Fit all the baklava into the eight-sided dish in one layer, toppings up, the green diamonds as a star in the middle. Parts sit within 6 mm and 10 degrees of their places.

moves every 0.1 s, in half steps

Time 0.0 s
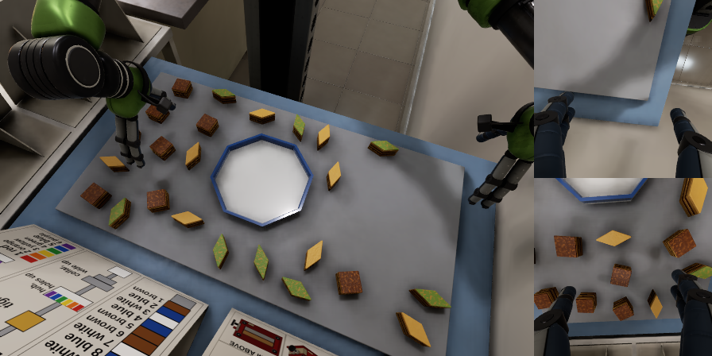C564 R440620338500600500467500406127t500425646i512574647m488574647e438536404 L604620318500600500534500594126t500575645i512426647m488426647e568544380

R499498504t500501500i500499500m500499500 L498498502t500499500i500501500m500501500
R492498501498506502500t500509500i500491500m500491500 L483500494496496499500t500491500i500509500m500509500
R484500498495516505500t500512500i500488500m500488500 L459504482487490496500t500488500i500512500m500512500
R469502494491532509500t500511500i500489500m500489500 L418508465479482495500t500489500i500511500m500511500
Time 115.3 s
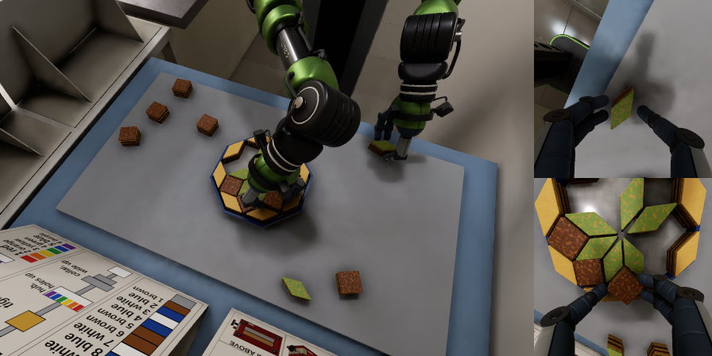C564 R502631306500600500591500542041t500471645i512528646m488528646e500577398 L567636341500600500505500400037t500527645i512473646m488473646e607585435

Rt500498500i500502500m500502500 L498500502t500495500m500504500
Rt500497500i500503500m500503500 Lt500495500i500505500m500504500
Rt500496500i500505500m500505500 Lt500495500i500504500m500504500
Rt500496500 Lt500495500i500504500m500504500
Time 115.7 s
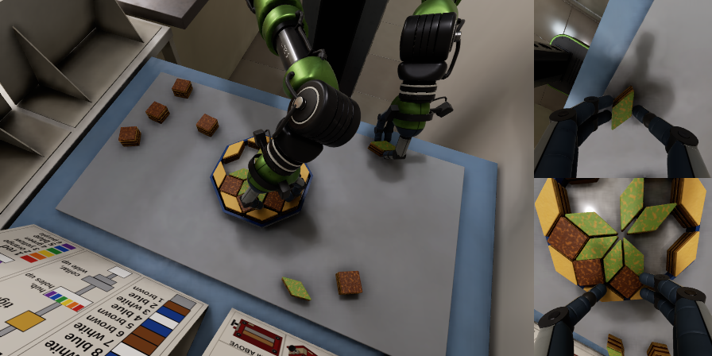C564 R502631306500600500591500542045t500469645i512530646m488530646e500577398 L567636341500600500505500400026t500522645i512479646m488478646e607585435

Lt500495500i500504500m500505500
Rt500498500 Lt500501500i500504500m500499500
Ri500501500 Lt500501500i500505500m500499500
Lt500497499i500501500m500502499
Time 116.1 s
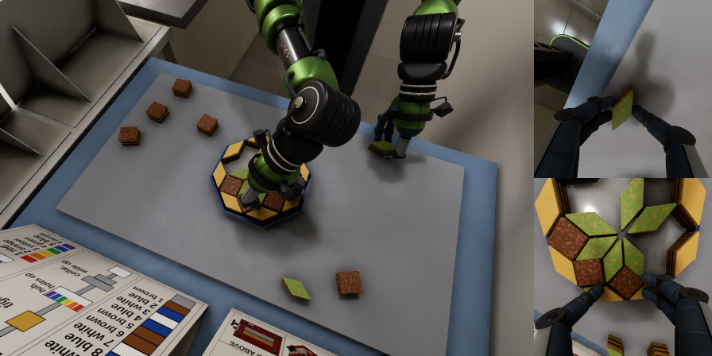C564 R502631306500600500591500542051t500465645i512533646m488533646e500577398 L567636341500600500505500400023t500520646i512483647m488479647e607585435

Lt500494498m500504499
hold
R500492502 L501490504t500496499i500501499
R500478502 L501474504i500502499
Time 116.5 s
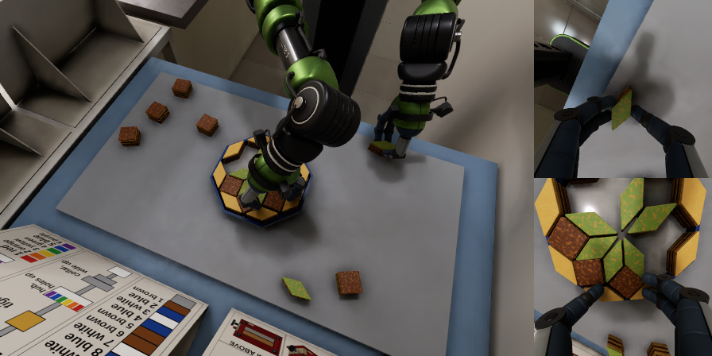C564 R502631306500600500591500542052t500465645i512534646m488533646e500577398 L567636341500600500505500400020t500518645i512482647m488479647e607585435

R488470513500504500500 L498458502
R467470531500508500500 L494446501
R439476553500516500500 L479446498500504500500
R417482573500522500500 L455456497500512500500
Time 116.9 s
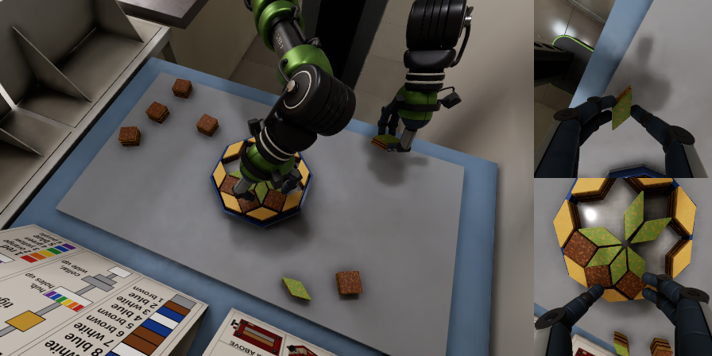C564 R498626309500600500592500538052t500465645i512534646m488533646e498579401 L566629340499600500504500400020t500518645i512482646m488479647e606586434

R401488587500528500500 L425468490500520500500
R394494594500530500500 L397478486500528498500
R390498595500532500500 L378486481502532500500
R390500595500534502500 L368494481502532500500
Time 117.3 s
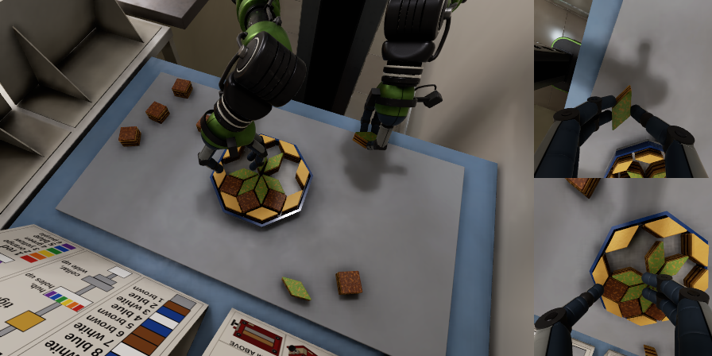C564 R481625324501600499597500522052t500465645i512534646m488533646e491585413 L552625338500600500490500400020t500518645i512482646m488480647e604589422

R390500595500536502500 L366496481500530500500
R393498596502538502500 L366498481500528500500
R393498596502540500500 L366498481500526502500
R393498596502540500500 L366498481500522502500
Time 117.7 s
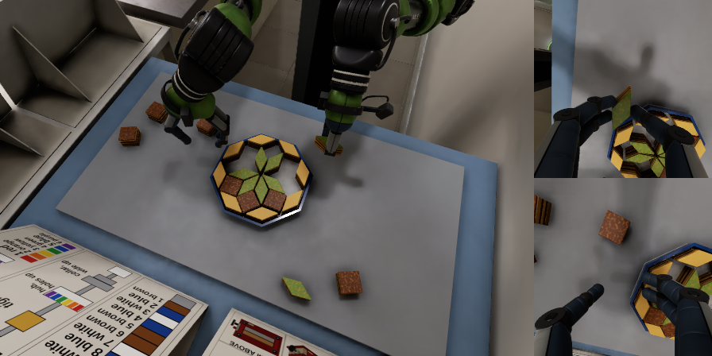C564 R465625337500600500600500504052t500465645i512534646m488533646e487589424 L532624335501600500476500403020t500518645i512482646m488480647e594592408

R391500597500542502500 L366498480500520502500
R393500596500544502500 L366498480500518502500
R394502594500544502500 L370498481500516502500
R399508589502544502500 L374500482498512502500
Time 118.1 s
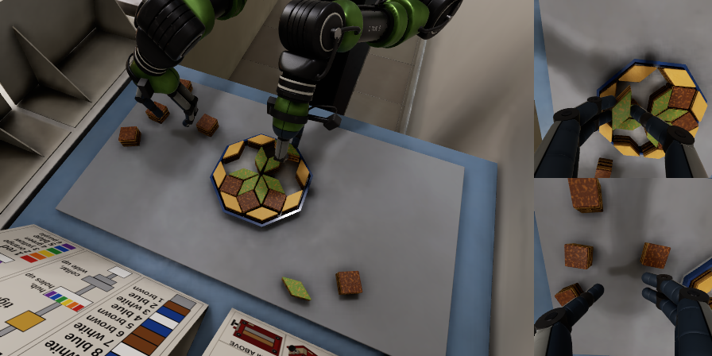C564 R444625355500600499597499476052t500465645i512534646m488533646e484590432 L507624331501600501463501407020t500518645i512482646m488480646e580591397

R413514578502538502500 L391504485498510502500
R431522564502532502500 L412506489
R454520544500522502500 L442506493500504502500
R476512523
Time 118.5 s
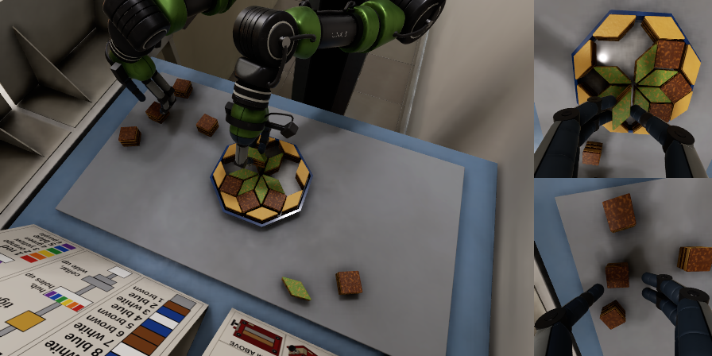C564 R431628366500600500591500457052t500465645i512534646m488533646e483591435 L490626328501600500459500409020t500518645i512482646m488480646e568588390

hold
R501500504500502500500 L500500500
hold
hold
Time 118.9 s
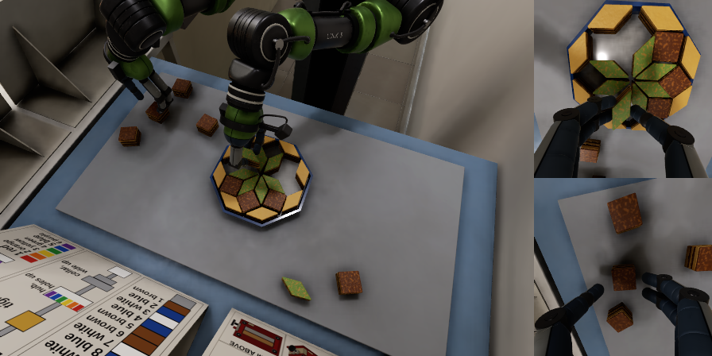C564 R430629368500600500589500455052t500465645i512534646m488533646e483591436 L489626328500600500459500409019t500518645i512482646m488480646e567587390

hold
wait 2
L504498501
R504498499 L506498499
hold
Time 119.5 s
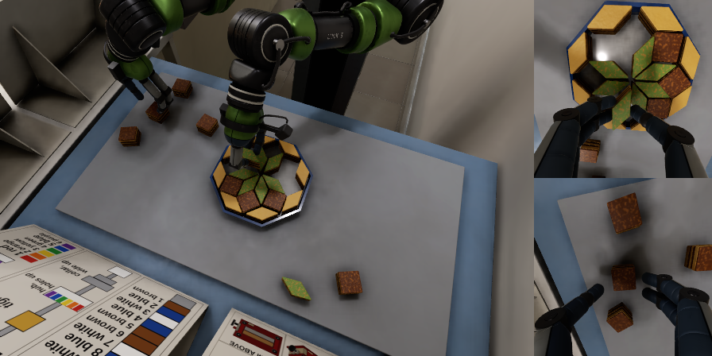C564 R430629367500600500589500455052t500465645i512534646m488533646e483591436 L489626328500600500459500409019t500517645i512482646m488480646e567588390

R504498499
hold
L502498502
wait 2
R502518502t500501500i500499500m500499500 L500502502500506500500t500499500
R502536502 L500506502498510500500
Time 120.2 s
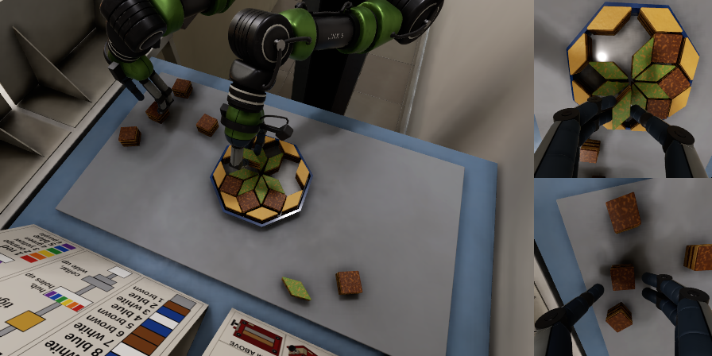C564 R430630367500600500589500455051t500465645i512534646m488533646e483591435 L489626328500600500458500409020t500518645i512482646m488480646e568588390

R502542502 L500512502498510500500
R502534502t500501500 L502518502m500502500
Rt500501500i500499500m500499500 L502524502i500501500
R502508502 L502524502
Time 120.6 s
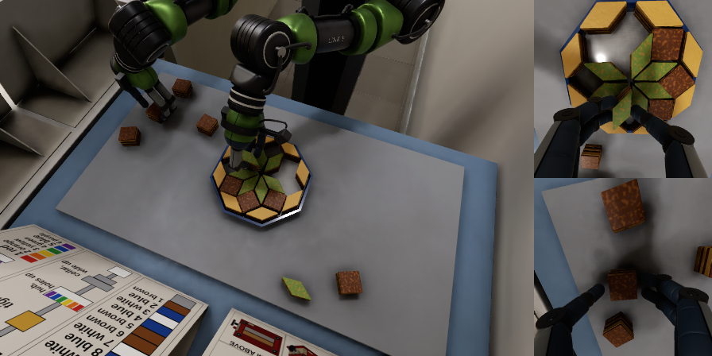C564 R430636367500600500589500455050t500466645i512533646m488532646e484591436 L489629328500600500454500411020t500518646i512483646m488480647e568588390

Rt500501500 L502518502500506500500
Rm500500501 L502508502500510500500
Rt500501500m500499500
Ri500499500
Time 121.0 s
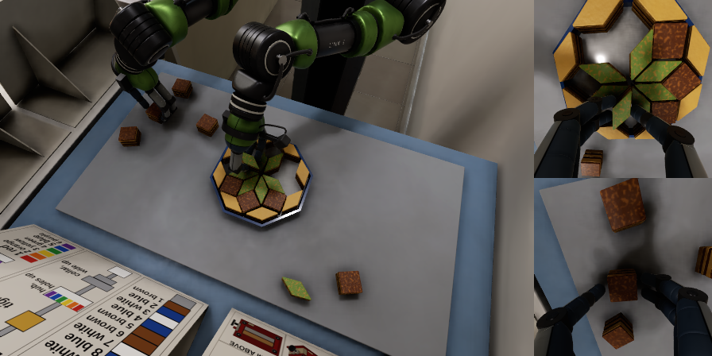C564 R430636367500600500589500455049t500467645i512532646m488532647e484591436 L489631328500600500451500413020t500518646i512482647m488480647e569588390

hold
L502498502
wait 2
Rt500505500i500495500m500496500 Lt500499500i500500499m500501500
Lt500499500i500501500m500501500
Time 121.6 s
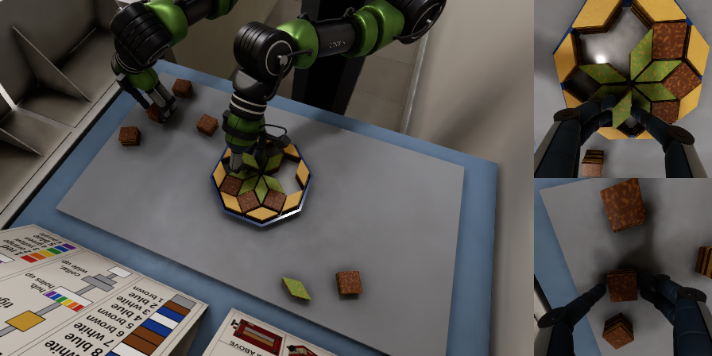C564 R430636367500600500589500455046t500468645i512531646m488531646e484591436 L489631328500600500451500413020t500518646i512482646m488480647e569588391

Rt500505500m500496500 Lt500502500i500498500m500498500
Rt500505500i500495500m500496500 Lt500503500i500497501m500497500
Rt500505500i500496500m500496500 Lt500505500i500495500m500496500
Rt500500501i500495500m500496500 Lt500509500i500492500m500492500
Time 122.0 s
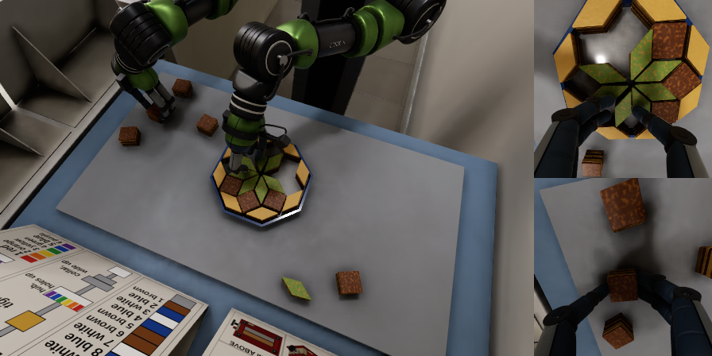C564 R430636367500600500589500455036t500473646i512526647m488526646e484591436 L489631328500600500451500413025t500521646i512480647m488477647e569588391

Rt500502500i500499500m500499500 Li500493500m500495500
Rt500503499
Rt500505499i500498500m500499500
Rt500505499m500498500
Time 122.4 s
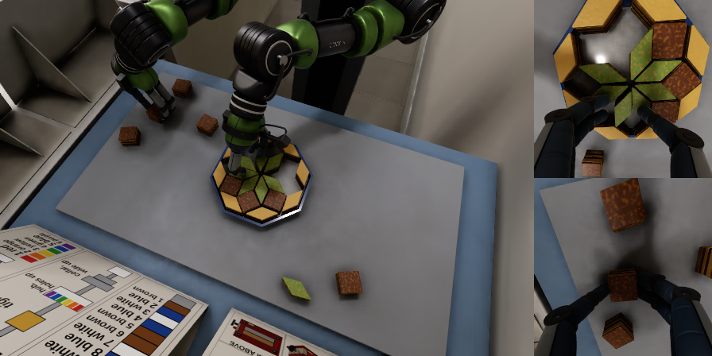C564 R430636367500600500589500455035t500474646i512526647m488526647e484591436 L489631328500600500451500413039t500529646i512473647m488472647e569588391

R502490502t500504499i500497499 L502492502
R502474502 L502480502
R502458502 L513470491
R506446499 L530468474500496500500
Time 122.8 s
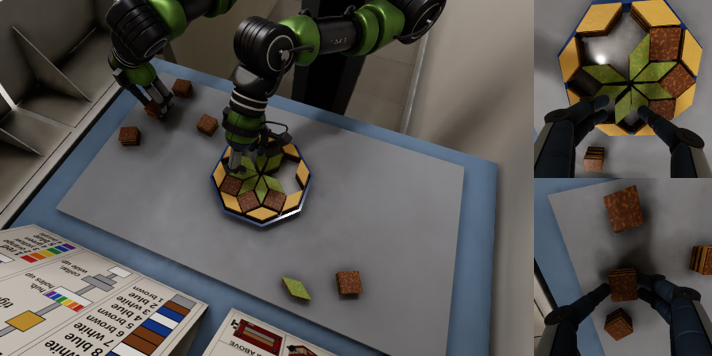C564 R430632367500600500589500455034t500475645i512526647m488526647e483591436 L490628327500600500451500413039t500529646i512473647m488472647e569588390

R519448494500494500500 L552474451500490500500
R542456484500486500500 L572484433500484500500
R570468472500476500500 L586490418500482500500
R597478463500466500500 L593494412500480500500
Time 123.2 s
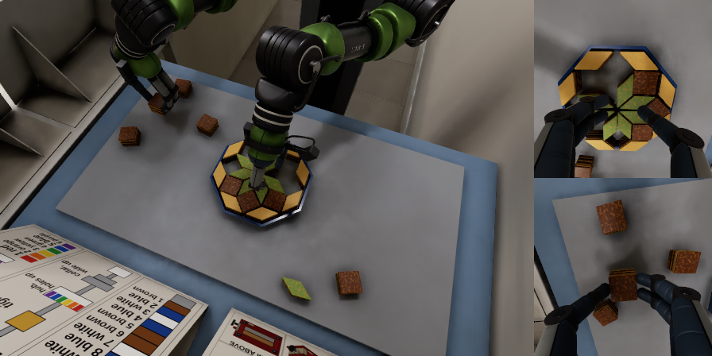C564 R437625364500600500593500463034t500475645i512526646m488526647e484591436 L501625316500600500458500409039t500529646i512473647m488472647e571588388

R615486455500460500500 L596496410500480500500
R623494453500456500500 L596494410500478500500
R625496451500454500500 L594492408500478500500
R625498451500454500500 L592490409498480500500
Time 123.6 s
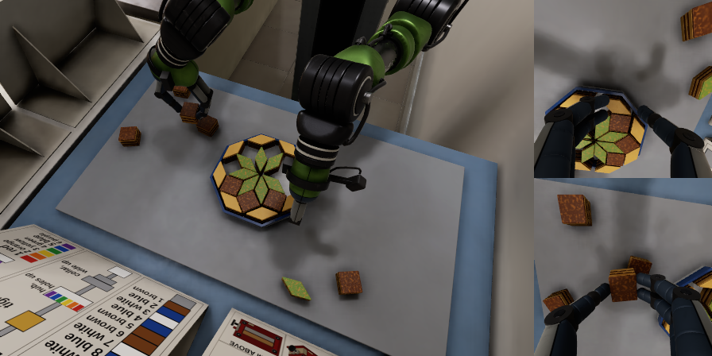C564 R455624357499600500599501485034t500475645i512525646m488526647e487591436 L515625302500600501468500405039t500529646i512473647m488472647e574588384

R625498451500456498500 L591490413498482498500
R625500451500456498500 L590490417498482498500
R625500451500456498500 L578490428500486500500
R625500451500456498500 L564492441500488500500
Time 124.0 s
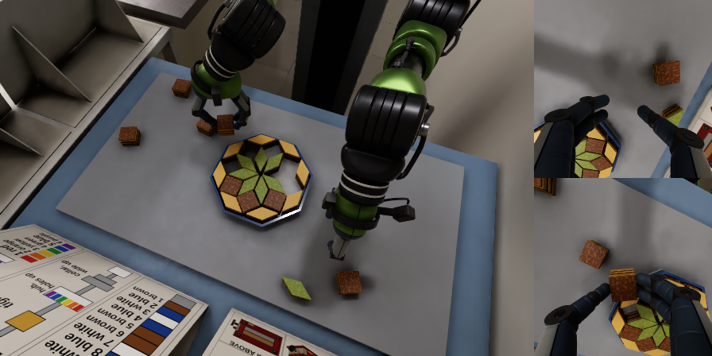C564 R478624347499600500599501514033t500475645i512525646m488526647e490591434 L531623286499600501479500402039t500529646i512473647m488472647e576587378

R623500451500460498500t500502500m500497499 L543494461
R617502455500462498500 L522494479
R603504462500468498500 L509498494
R582508470500474498500
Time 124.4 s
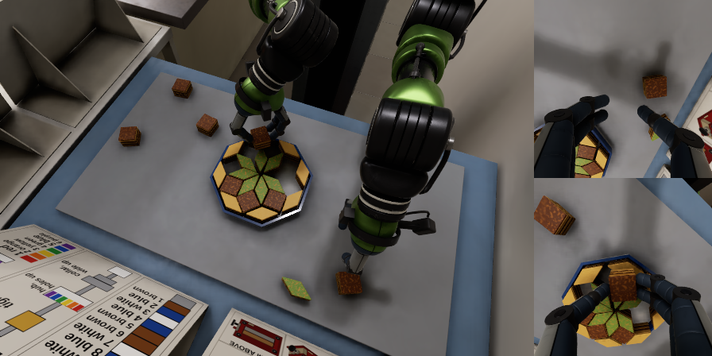C564 R495625340499600501595501532033t500475646i512525646m488525646e493590428 L535623282500600500481500402039t500529646i512473647m488472647e576586375

R555506479500482498500
R531504490
hold
hold
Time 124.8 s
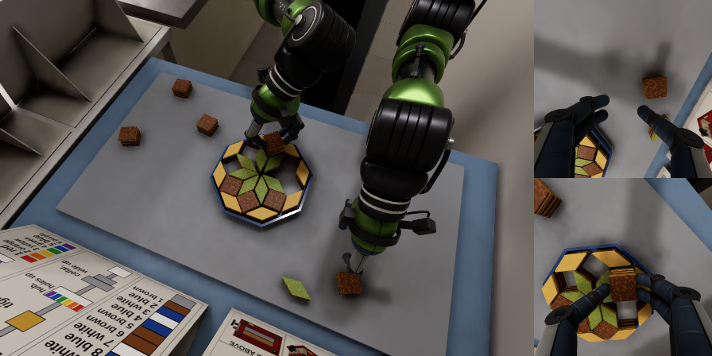C564 R502626337500600501592500540033t500475646i512525646m488525646e495589425 L535623282500600500481500402039t500529646i512473647m488472647e576586375

hold
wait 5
R496500503 L496498503
hold
hold
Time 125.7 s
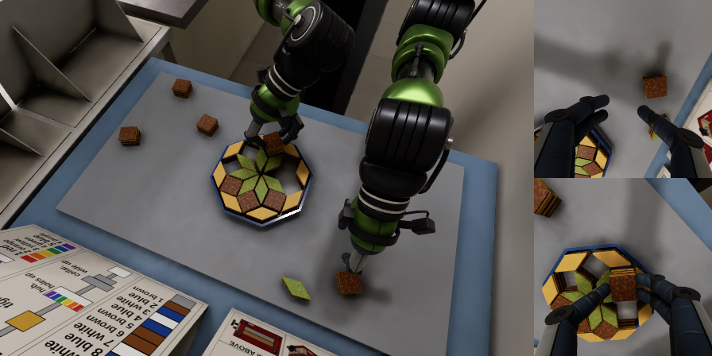C564 R502626337500600501592500540033t500475646i512525646m488525646e495589425 L535623282500600500481500402039t500529646i512473647m488472647e576586375

hold
hold
R499502504498498500500
R499504506
R499512506
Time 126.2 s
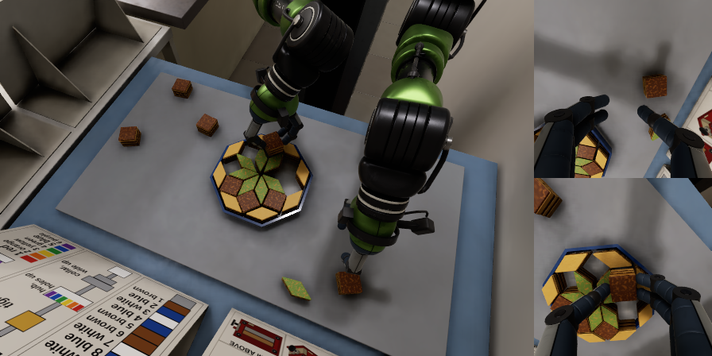C564 R502626338500600500592500540033t500475646i512525646m488525646e495589426 L535623282500600500481500402039t500529646i512473647m488472647e576586375

R499520504500498500500
R499526504
R498526502
R501518504
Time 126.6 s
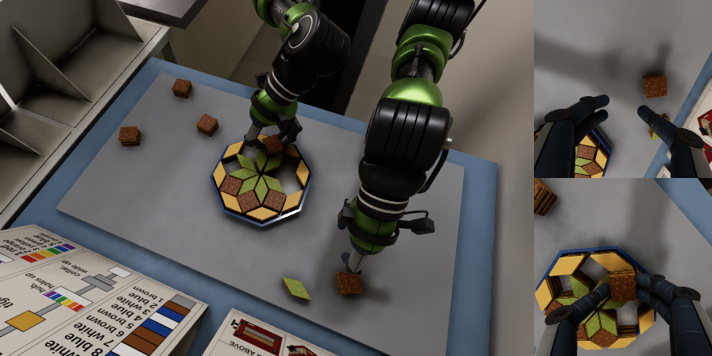C564 R502630338500600500591500541033t500475646i512525646m488525646e495589427 L535623282500600500481500402039t500529646i512473647m488472647e576586375

hold
R500502502
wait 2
Rt500501500i500499500m500499500
Rt500499500i500499500m500500501
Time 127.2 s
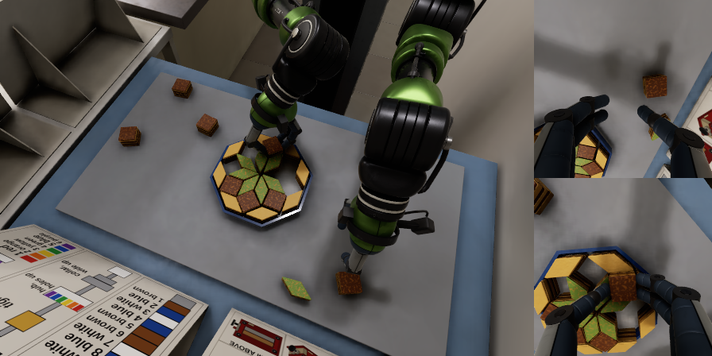C564 R502631338500600500591500541033t500475646i512525646m488525646e495589427 L535623282500600500481500402039t500529646i512473647m488472647e576586375

Rt500498500i500502500m500502500
Rt500497500i500503500m500503500
Rt500496500i500505500m500505500
Rt500493500i500505500m500506500
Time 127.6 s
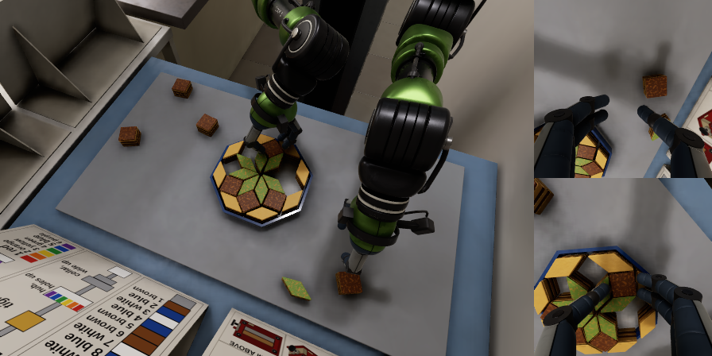C564 R502631338500600500591500541038t500473646i512528646m488527647e495589427 L535623282500600500481500402039t500529646i512473647m488472647e576586375

Rt500493500m500506500
Rt500494500m500505500
Rt500497500m500504500
Rt500500499
R500492502t500501500
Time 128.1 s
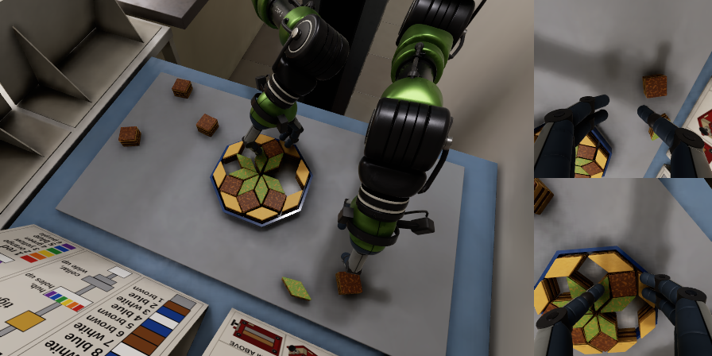C564 R502631338500600500591500541050t500466646i512531646m488533646e495589427 L535623282500600500481500402039t500529646i512473647m488472647e576586375

R500478502
R500474502t500501500m500499500
R500480502m500498500
hold
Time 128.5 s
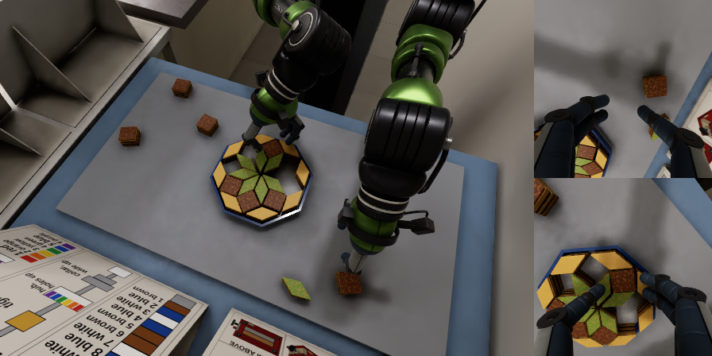C564 R502628338500600500591500541049t500467645i512531646m488533647e495589427 L535623282500600500481500402039t500529646i512473647m488472647e576586375

Rm500498500
hold
hold
R472490483500488500500t500494500i500507500m500506500
R451482467500478500500
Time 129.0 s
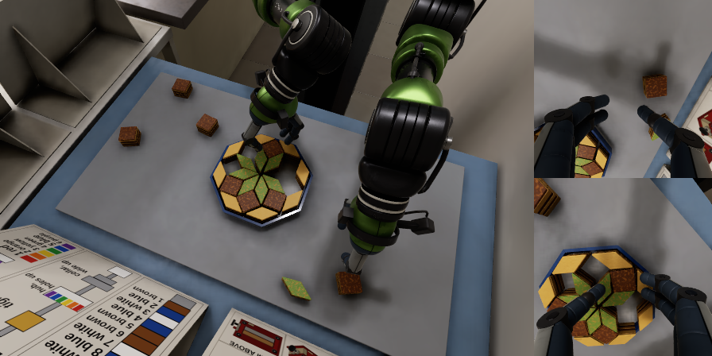C564 R501628337500600500591500542049t500467645i512532646m488532647e495589427 L535623282500600500481500402039t500529646i512473647m488472647e576586375

R451482467498480500500
R470490481498488500500t500497500
hold
hold
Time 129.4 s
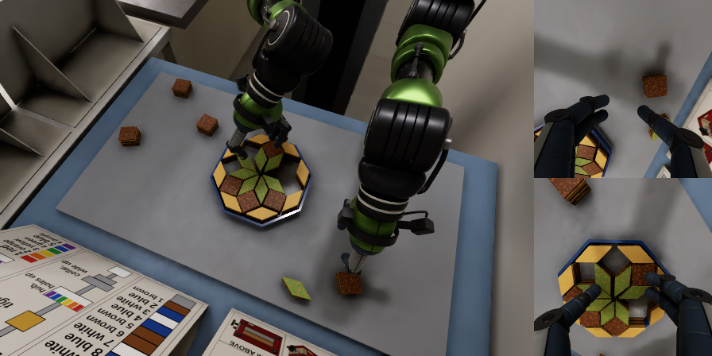C564 R495626333500600500586500550060t500461645i512538646m488538647e493589425 L535623282500600500481500402039t500529646i512473647m488472647e576586375

hold
hold
L500498502
R500498502
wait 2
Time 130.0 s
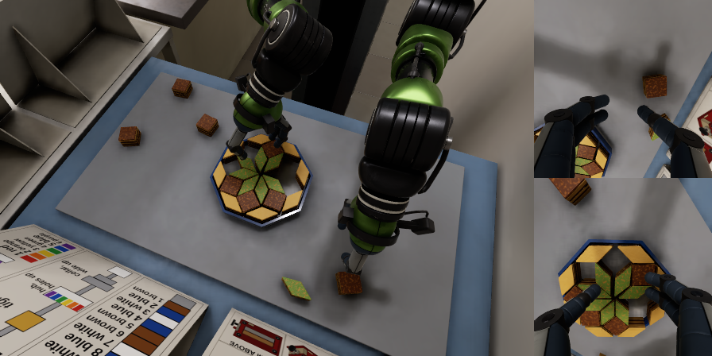C564 R495626333500600500586500550060t500461645i512538646m488538647e493589425 L535623282500600500481500402039t500529646i512473647m488472647e576586375

hold
hold
R502500502
hold
hold
R500498502
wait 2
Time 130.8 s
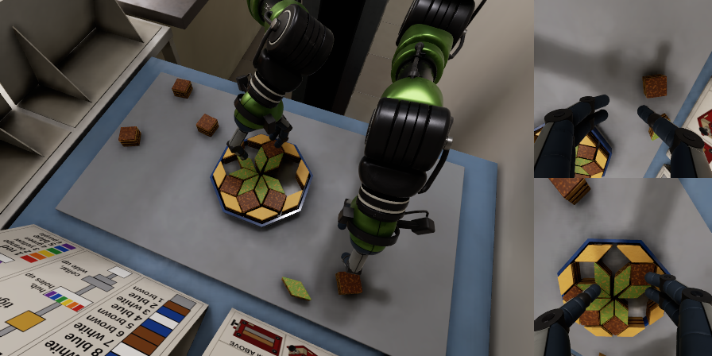C564 R495626333500600500586500550060t500461645i512538646m488538647e494589425 L535623282500600500481500402039t500529646i512473647m488472647e576586375

R494502503508500488500
R491504504515500475500
R486506503520500466500
R486508503520500466500
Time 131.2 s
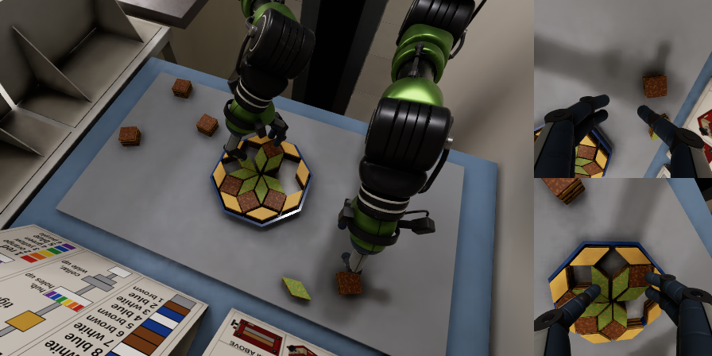C564 R494626333511599506586488550060t500461645i512538646m488538647e492588422 L535623282500600500481500402039t500529646i512473647m488472647e576586375

R490512502513500475500
R494516503
R499518504
R501514504
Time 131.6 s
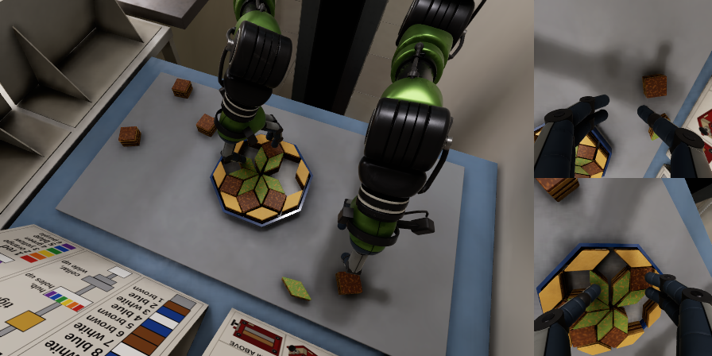C564 R493629333521597512584475549060t500461645i512538646m488538647e491588420 L535623282500600500481500402039t500529646i512473647m488472647e576586375

hold
hold
R504504501
R508502500
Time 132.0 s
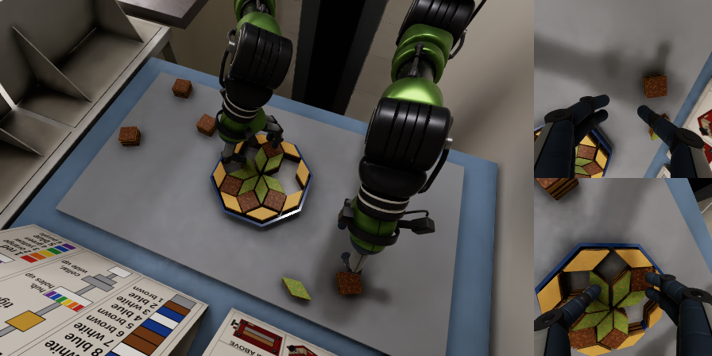C564 R494630333521597512584476549060t500461645i512538646m488538647e491588420 L535623282500600500481500402039t500529646i512473647m488472647e576586375

R510502500t500499501
R512500500
R512500500
R512500500
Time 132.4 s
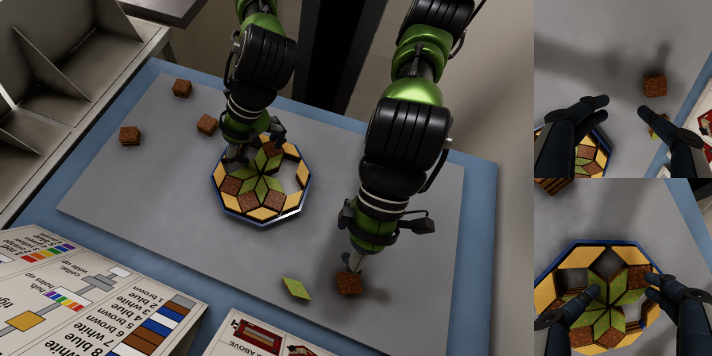C564 R495630333521597512584476549061t500460646i512538646m488538647e491588420 L535623282500600500481500402039t500529646i512473647m488472647e576586375

R510502500
R510502500
R512502500
R512498500
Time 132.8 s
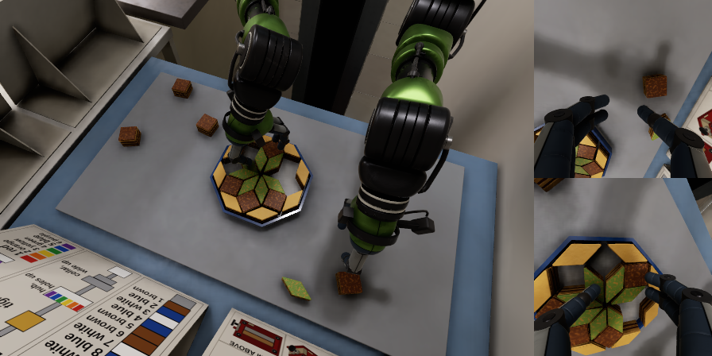C564 R497630333521597512584476549061t500460646i512538646m488538647e492587419 L535623282500600500481500402039t500529646i512473647m488472647e576586375

R510488500t500501500
R504478501500498502500
R498476502494498511500
R493482505486500523500
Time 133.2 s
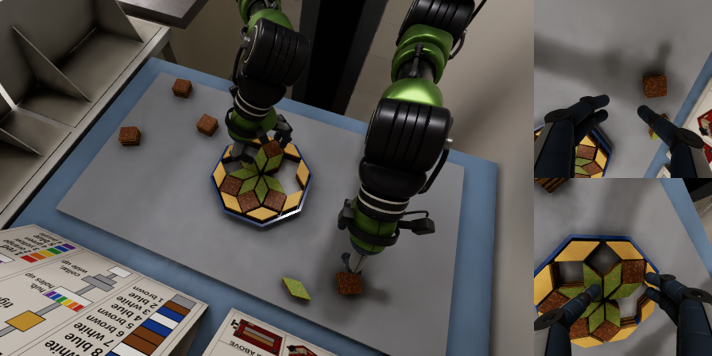C564 R497627332518598511584479550060t500461646i512538646m488538647e492587419 L535623282500600500481500402039t500529646i512473647m488472647e576586375

R489488508482500532500
R487490509480500534500
R491492508485500525500
hold
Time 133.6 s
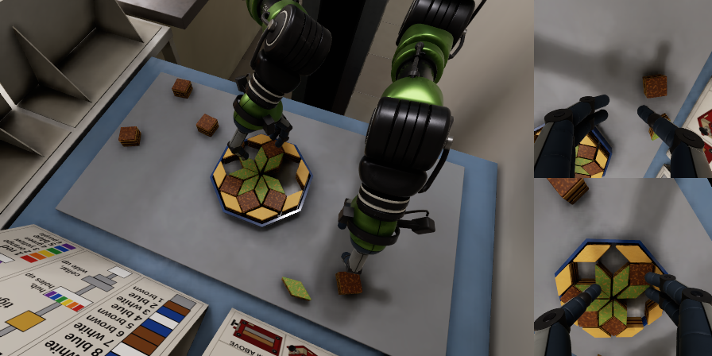C564 R495626333501600501586499551060t500461646i512538646m488538647e493589424 L535623282500600500481500402039t500529646i512473647m488472647e576586375

R498498502
hold
hold
hold
hold
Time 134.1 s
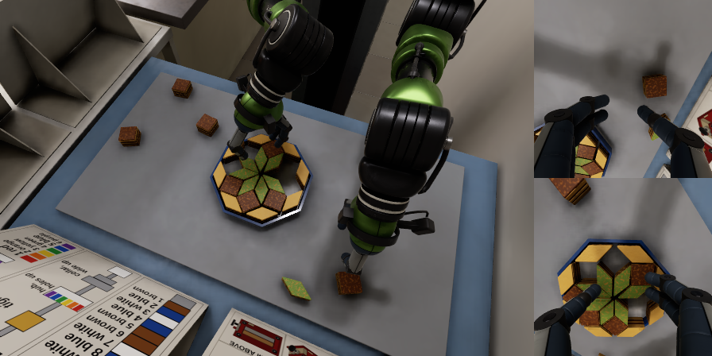C564 R495626333500600500586500551060t500461646i512538646m488538647e494589425 L535623282500600500481500402039t500529646i512473647m488472647e576586375

R481498518500488500500t500505499i500495500m500495500
R458498533500476500500
R431496554500466500500t500505500i500495500m500495500
R413496566500462500500t500502500i500499500m500499500
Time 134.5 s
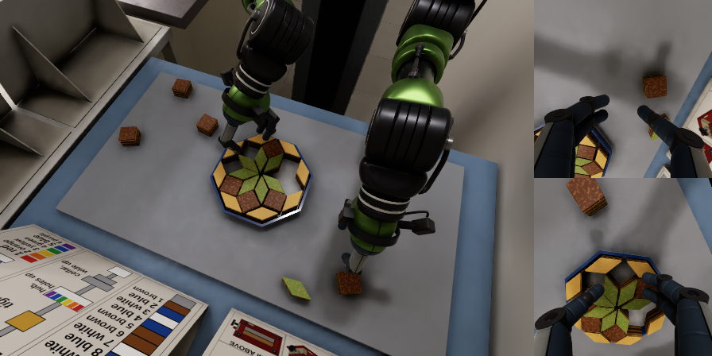C564 R488625338500600500579500562051t500466645i512533646m488533647e491590431 L535623282500600500481500402039t500529646i512473647m488472647e576586375

R405496576500460500500t500503500i500498500m500498500
R401498577500460500500t500501500
R404504574498460500500t500503500i500498500m500497500
R410510569498462500500t500500501m500499500
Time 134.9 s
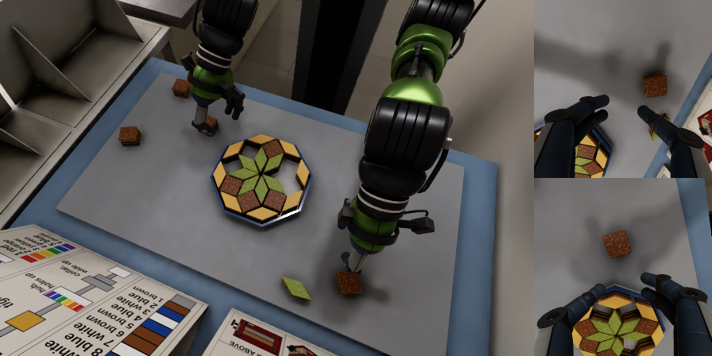C564 R472626351501600500562499578047t500468645i512532647m488532647e489592446 L535623282500600500481500402039t500529646i512473647m488472647e576586375

R426518557498464502500t500499500
R443522544498468502500t500499500
R467518527
R484510513500490500500
